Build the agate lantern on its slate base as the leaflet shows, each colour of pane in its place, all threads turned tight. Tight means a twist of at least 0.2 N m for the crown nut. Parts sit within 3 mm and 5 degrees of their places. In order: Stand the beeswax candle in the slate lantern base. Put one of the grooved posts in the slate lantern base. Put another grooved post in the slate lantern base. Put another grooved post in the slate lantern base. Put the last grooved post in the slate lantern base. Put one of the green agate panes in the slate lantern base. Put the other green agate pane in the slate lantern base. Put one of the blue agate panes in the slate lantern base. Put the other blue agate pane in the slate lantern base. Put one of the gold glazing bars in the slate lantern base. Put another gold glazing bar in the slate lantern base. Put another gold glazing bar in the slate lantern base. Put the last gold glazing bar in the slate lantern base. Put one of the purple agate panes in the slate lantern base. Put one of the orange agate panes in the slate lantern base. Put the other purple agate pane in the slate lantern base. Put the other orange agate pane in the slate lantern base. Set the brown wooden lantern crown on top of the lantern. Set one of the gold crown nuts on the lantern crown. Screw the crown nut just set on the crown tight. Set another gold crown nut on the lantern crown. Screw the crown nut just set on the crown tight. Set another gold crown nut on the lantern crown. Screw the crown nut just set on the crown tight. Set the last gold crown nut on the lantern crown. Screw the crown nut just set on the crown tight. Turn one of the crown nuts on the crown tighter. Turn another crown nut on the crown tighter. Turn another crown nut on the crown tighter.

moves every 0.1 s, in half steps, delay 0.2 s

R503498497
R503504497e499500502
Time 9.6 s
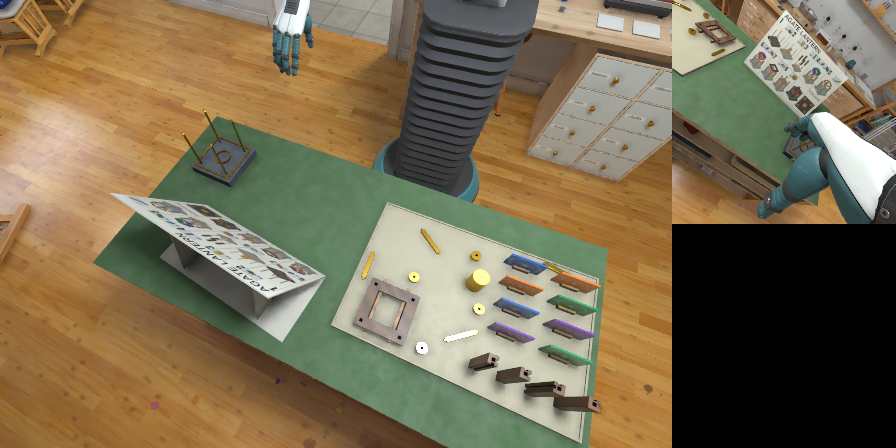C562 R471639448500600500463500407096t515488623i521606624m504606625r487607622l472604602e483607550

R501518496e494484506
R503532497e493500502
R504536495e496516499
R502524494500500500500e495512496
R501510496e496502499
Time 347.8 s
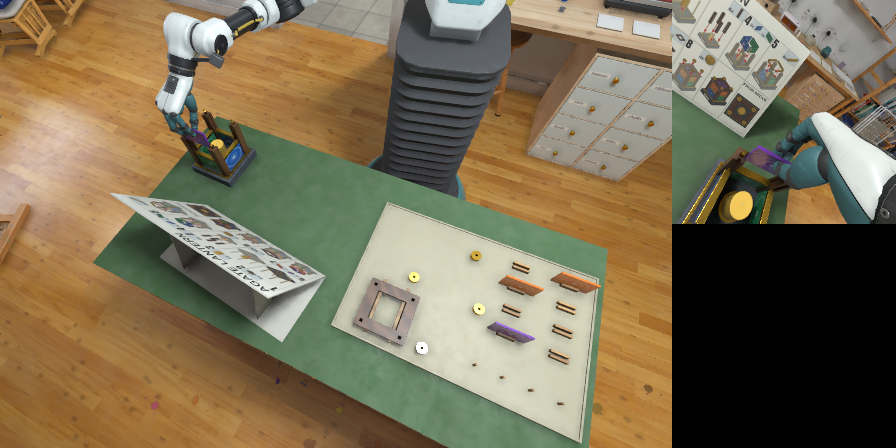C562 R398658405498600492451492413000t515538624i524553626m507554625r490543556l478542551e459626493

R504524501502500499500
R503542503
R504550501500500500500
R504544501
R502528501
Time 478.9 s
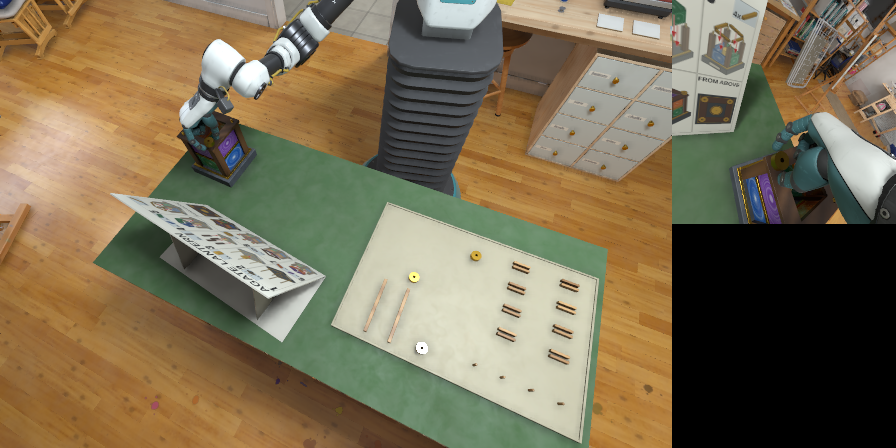C562 R409663399498600501405499469010t500529625i530563625m507545574r490541566l479540560e467646474

Rt510512498i493488496
Rt511507499i495492497
Ri495492497
Rt511507498i494492496
Rt512508498i494492496
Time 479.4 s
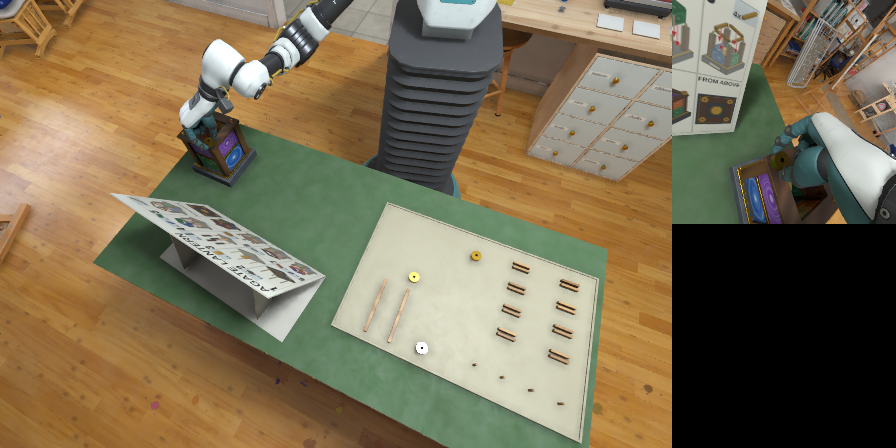C562 R409663399498600501405499469002t503534625i528558625m507545574r490541566l479540560e467646474

Rt512509497i494491496
Rt512510497i494491496
Rt512511496i495490496
Ri496489496
Rt508513496
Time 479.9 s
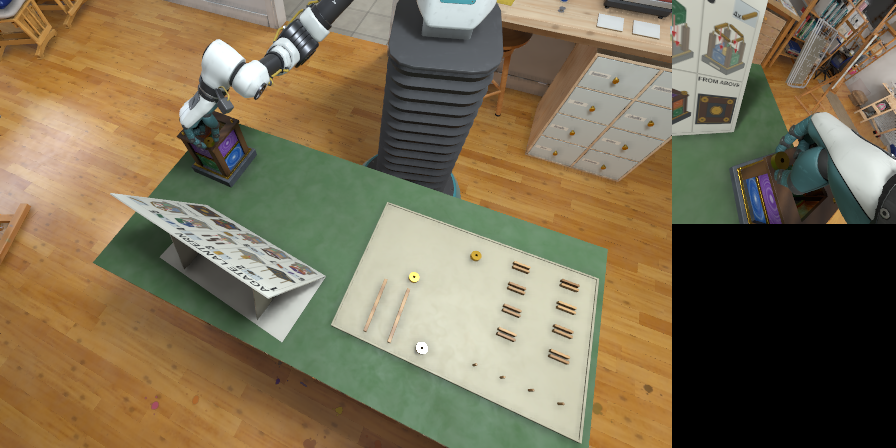C562 R409663399498600501405499469009t510530625i520562625m507545574r490541566l479540560e467646474

Rt502498500i498503500
Rt501495500i499506500
Rt498495500i501505500
Rt493498500i506502500
Rt487503500i512497500
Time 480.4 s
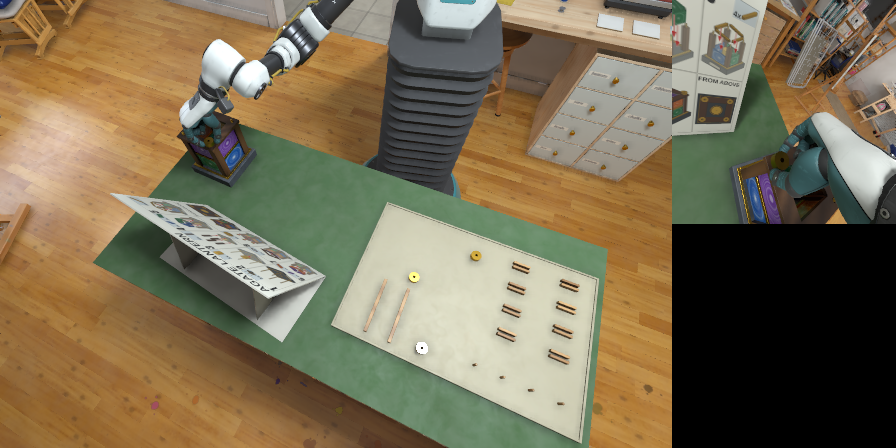C562 R409663399498600501405499469015t515526625i515567625m507545574r490541566l479540560e467646474

Rt485507500i514494500
Rt490508500i510492500
Rt498509500i502491499
Rt507512499i496489497
Rt511513498i493488496
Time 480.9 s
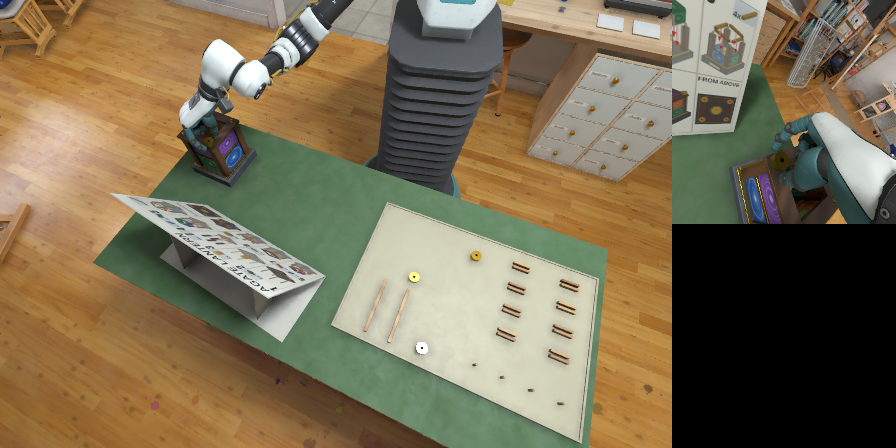C562 R409663399498600501405499469007t499531625i531561625m507545574r490541566l479540560e467646474

Rt511507499i494491497
hold
Rt511507499i495492497
Rt511508498i494492496
Rt512508497i493492496
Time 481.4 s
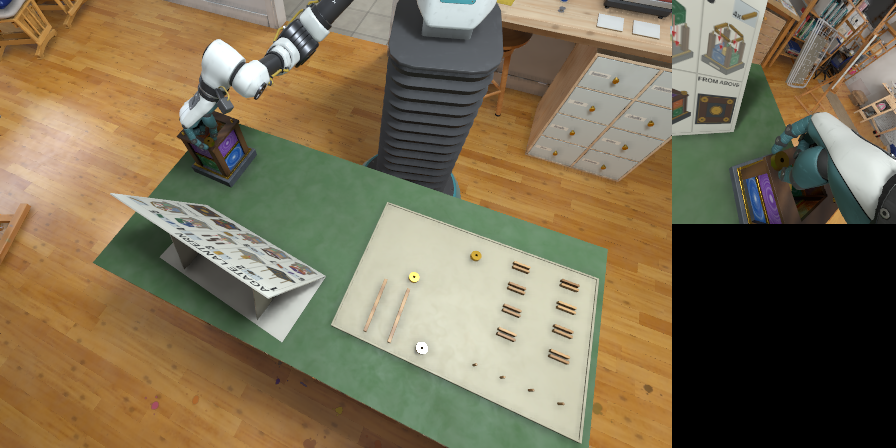C562 R409663399498600501405499469003t503534625i527558625m507545574r490541566l479540560e467646474

Rt512509497i493491496
Rt512511497
Rt511512497i496489497
hold
Rt504499500i497502500
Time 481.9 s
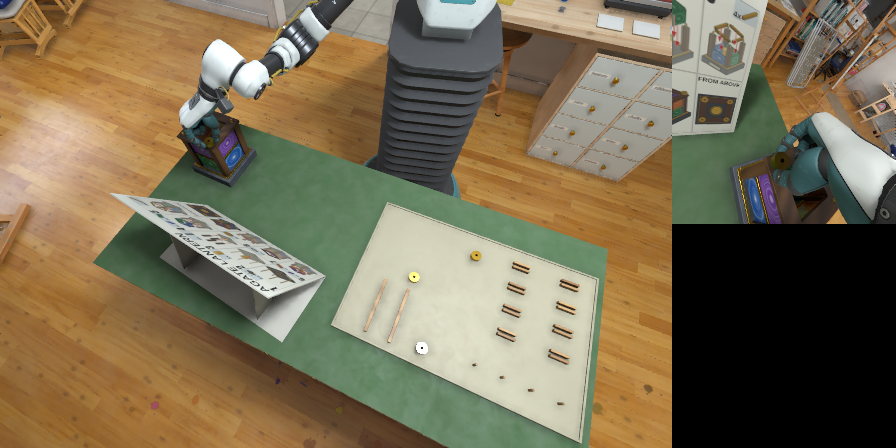C562 R409663399498600501405499469009t511529625i519562625m507545574r490541566l479540560e467646474

Rt501496500i498504500
Rt500495499i500505499
Rt495497500i504503500
Rt489501500i510500500
Rt485505500i514495500
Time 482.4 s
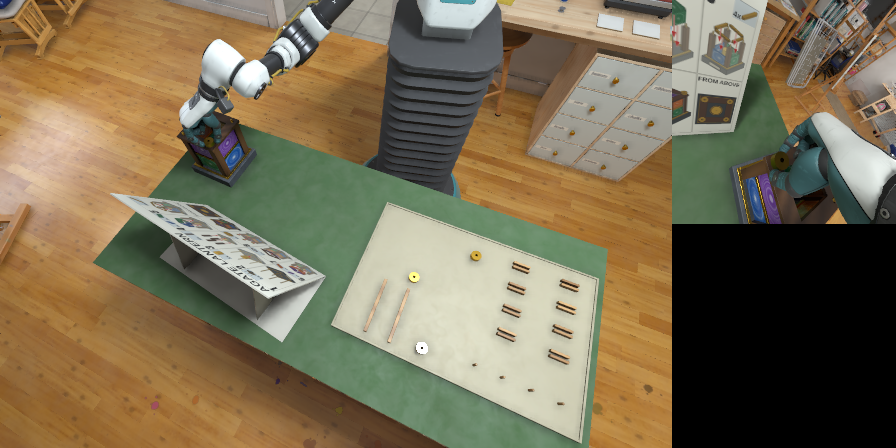C562 R409663399498600501405499469016t515525625i516567625m507545574r490541566l479540560e467646474

Rt487508500i512493500
Rt495509499i505492499
Rt504511499i498490498
Rt510513499i493487497
Rt511508500i494490498
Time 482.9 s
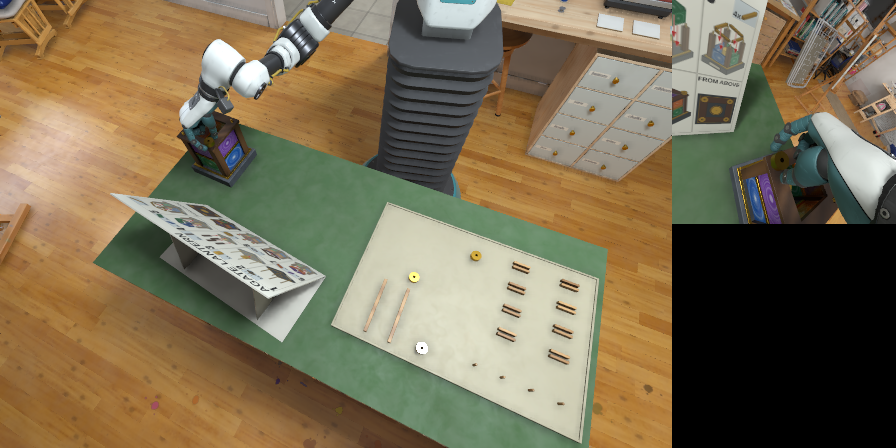C562 R409663399498600501405499469005t499533625i531560625m507545574r490541566l479540560e467646474

Rt511507499i495492497
Ri495492497
Rt511507498i494492496
Rt512508498i494492496
Rt513509497i494491496
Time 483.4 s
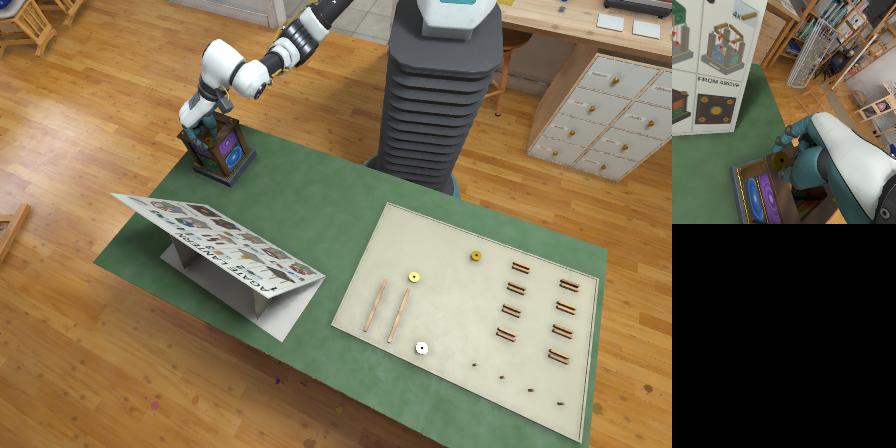C562 R409663399498600501405499469003t504534625i527559625m507545574r490541566l479540560e467646474

Rt512510497i494491496
Rt512511496i495490496
Rt510513496i496489496
Rt504500500i497501500
Rt501497500i498503500
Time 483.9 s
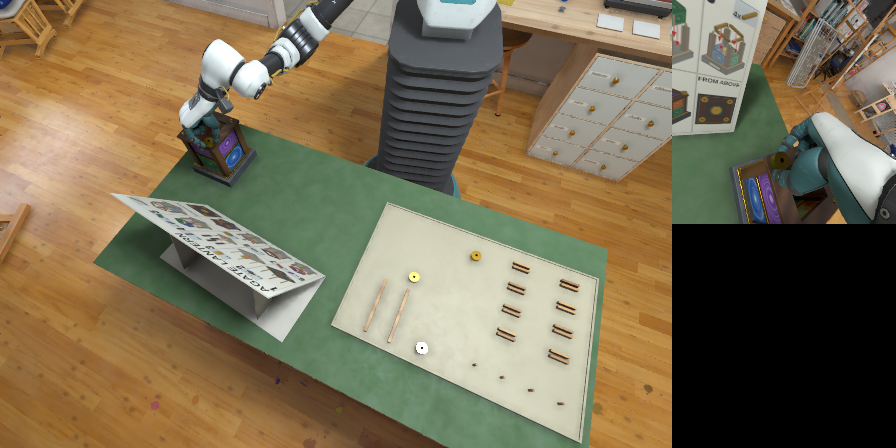C562 R409663399498600501405499469010t513529625i518563625m507545574r490541566l479540560e467646474

Rt500495500i499505500
Rt498496500i503504500
Rt492499500i508501500
Rt487504500i513497500
Rt485507500i513493500
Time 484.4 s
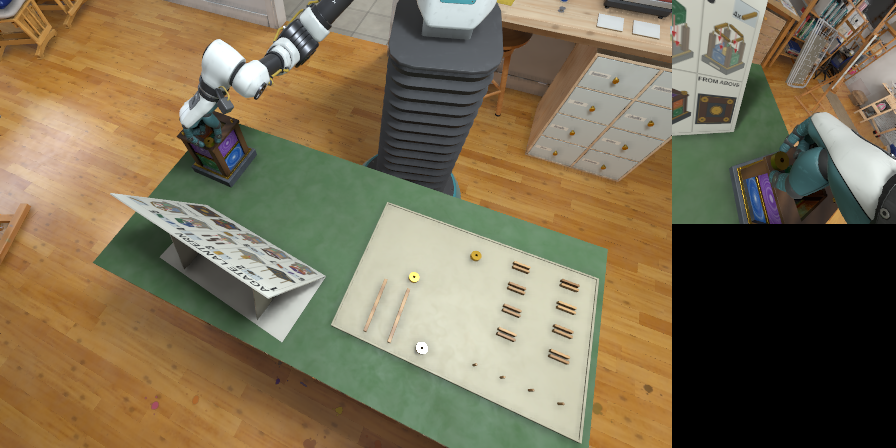C562 R409663399498600501405499469017t514524625i517568625m507545574r490541566l479540560e467646474

Rt491508500i508492500
Rt500510499i500491498
Rt508513499i494488497
Rt510513498i493488496
Rt511507500i495491498
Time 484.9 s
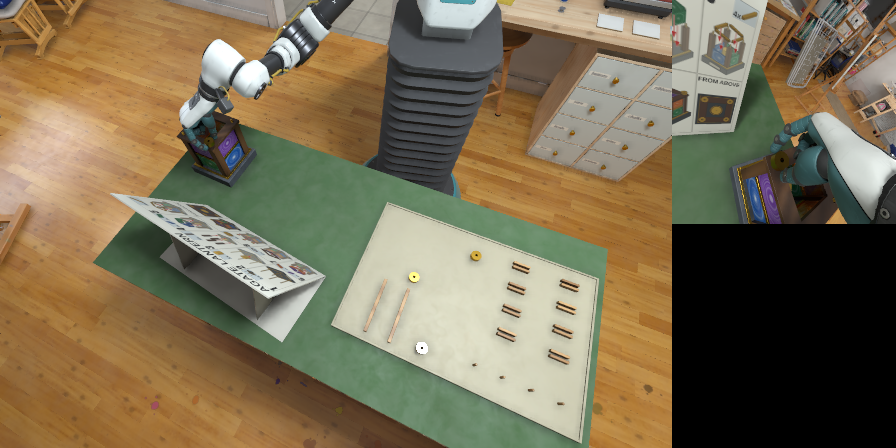C562 R409663399498600501405499469002t500534625i529558625m507545574r490541566l479540560e467646474

Rt511507499
Rt511507499i495492497
Rt512508498i494492496
Rt512508497i493492495
Rt513510497i494491496
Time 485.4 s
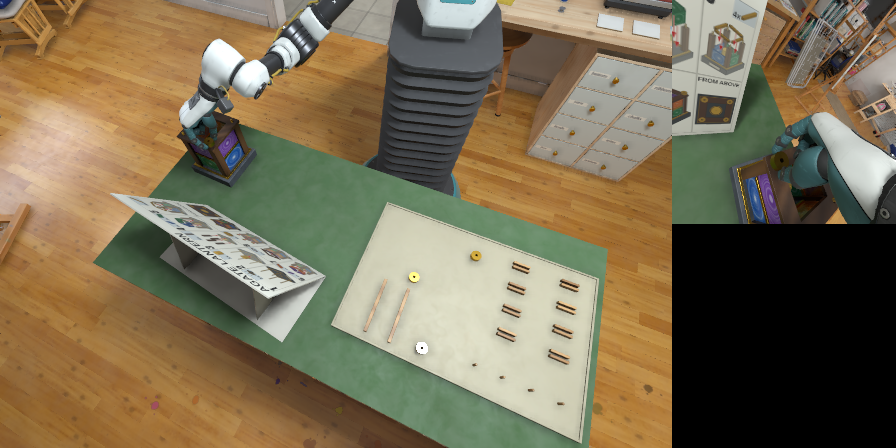C562 R409663399498600501405499469004t504533625i526559626m507545574r490541566l479540560e467646474

Rt512511496i495490496
Rt511512496i496489496
hold
Rt502498500i497502500
Rt501495500i499505500
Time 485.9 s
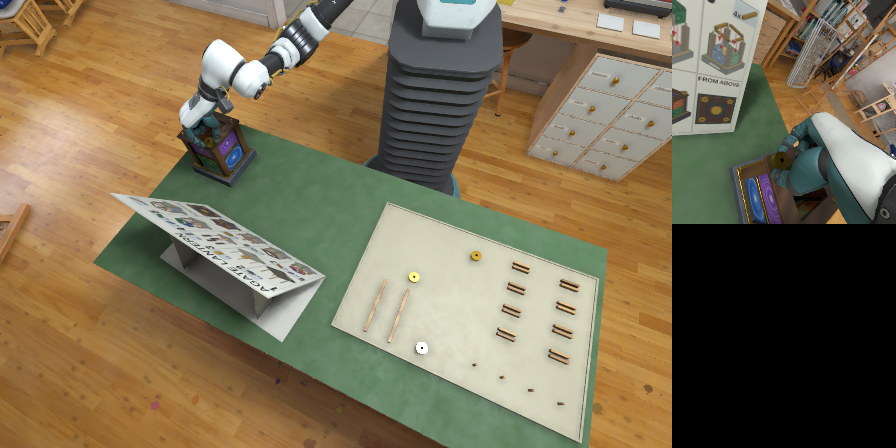C562 R409663399498600501405499469010t514529625i517563625m507545574r490541566l479540560e467646474

Rt499495500i501505500
Rt494498500i505503500
Rt488502500i511499500
R501498502t485506500i514494500
Rt489508500i511492500
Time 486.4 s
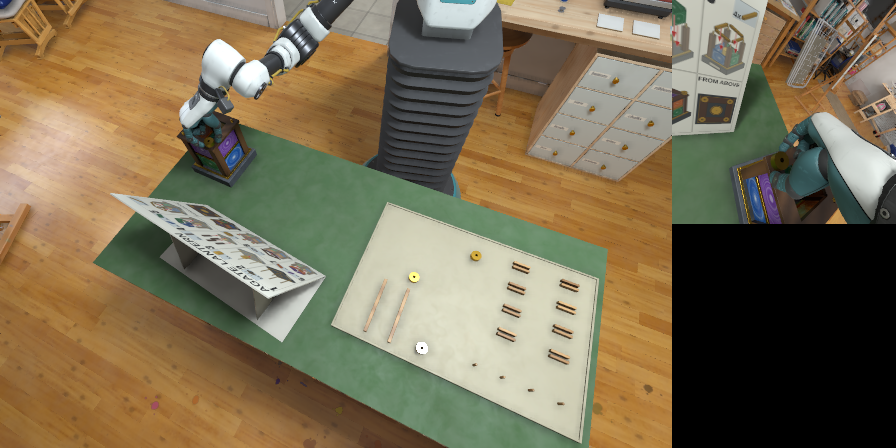C562 R409663399498600501405499469017t512524625i519568625m507545574r490541566l479540560e467646474

Rt497509499i504491499
Rt505512499i496489498
Rt510513499i493488497
Rt511508500
Ri495492497
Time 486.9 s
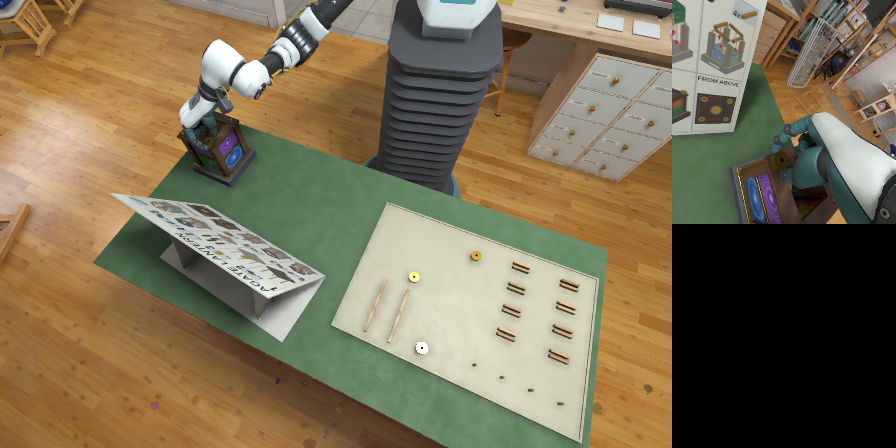C562 R409663399498600501405499469001t501535625i529558625m507545574r490541566l479540560e467646474

Rt510507499i494492497
Rt511507498i494492496
Rt512508497i493492496
Rt513509497i494491496
R504496501t512510497i494490496
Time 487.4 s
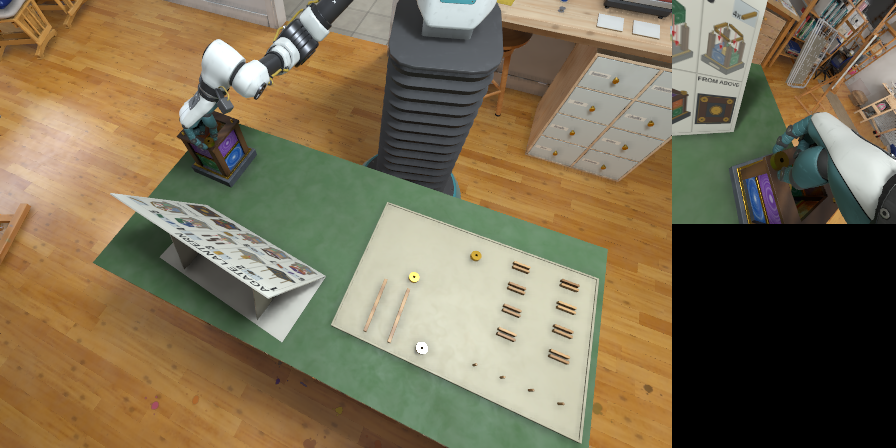C562 R409663399498600501405499469005t505532625i525560625m507545574r490541566l479540560e467646474

Rt511512496i495489496
Rt509513496i497489496
Rt503499500i497501500
Rt501497500i499504500
Rt501495500i500505500
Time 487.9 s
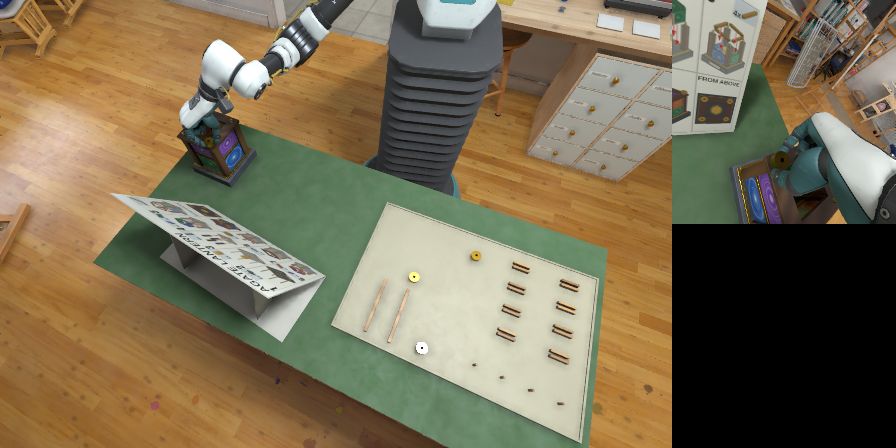C562 R409664399498600501405499469010t514529625i516563625m507545574r490541566l479540560e467646474

Rt497497500i503504500
Rt491500500i509501500
Rt486504500i514496500
Rt486507500i513493500
Rt493508499i507492499
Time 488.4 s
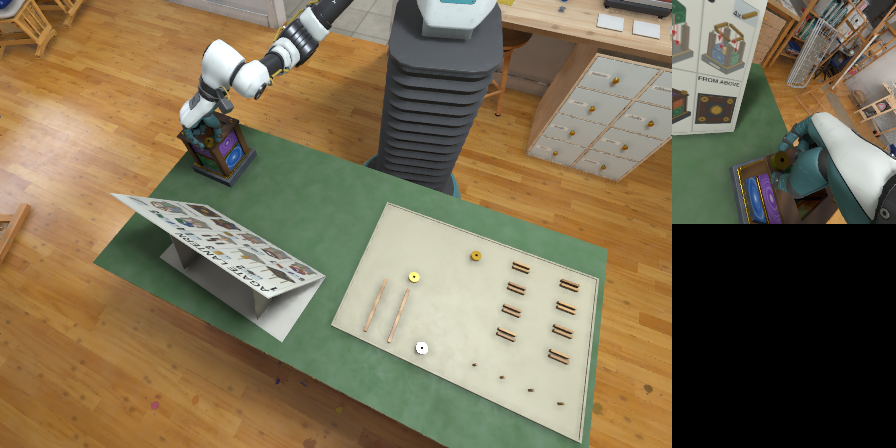C562 R409663399498600501405499469016t509525625i521568625m507545574r490541566l479540560e467646474

Rt502511499i499490498
Rt509513499i494488497
Rt510512499i493488497
Rt510507500i494491498
Rt511507499i495492497
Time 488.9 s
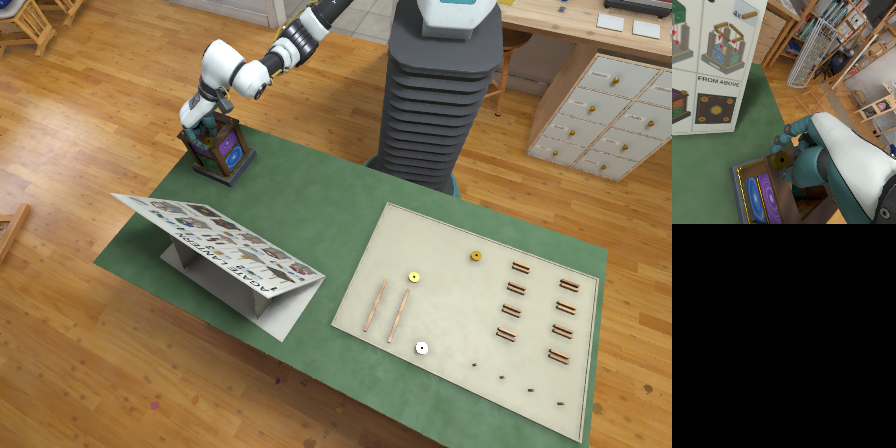C562 R409663399498600501405499469001t502535625i529558625m507545574r490541566l479540560e467646474

Rt511507498i494492496
Rt512508498i494492496
Rt512509497i494491496
Rt512510497i494491496
Rt512511496i495490496
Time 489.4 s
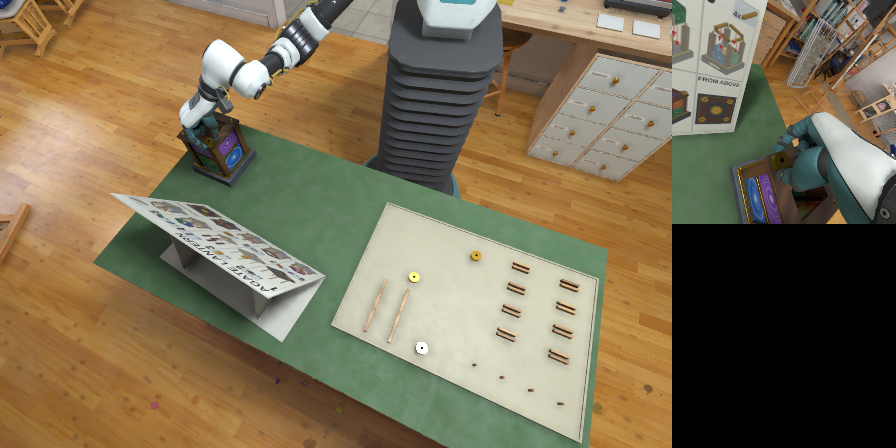C562 R409663399498600501405499469006t506532625i524561625m507545574r490541566l479540560e467646474

Ri496489496
Rt508513496
Rt502498500i498503500
Rt501495500i499506500
Rt499495500i501505500
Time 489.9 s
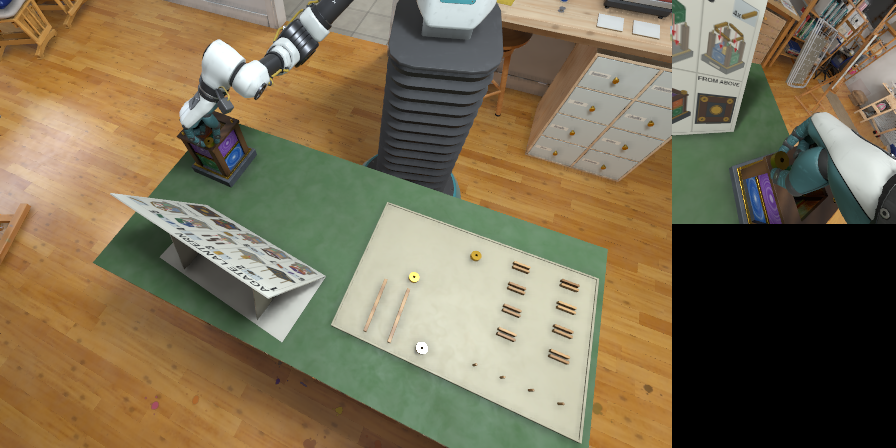C562 R409664399498600501405499469010t515529625i516563625m507545574r490541566l479540560e467646474

Rt493498500i506502500
Rt487503500i512497500
Rt485507500i514494500
Rt490508500i510492500
Rt498509499i502491499
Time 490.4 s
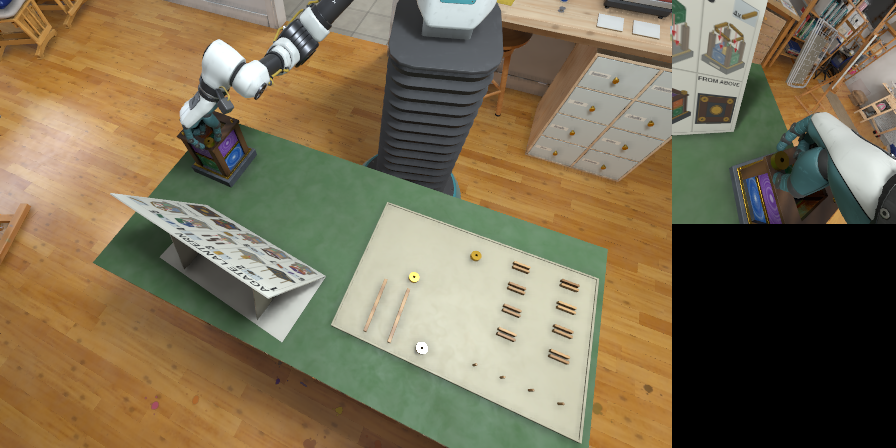C562 R409663399498600501405499469015t506526625i524567625m507545574r490541566l479540560e467646474

Rt507512499i496489498
Rt511513498i493487496
Rt511507500i494491497
hold
Rt511507499i494492497
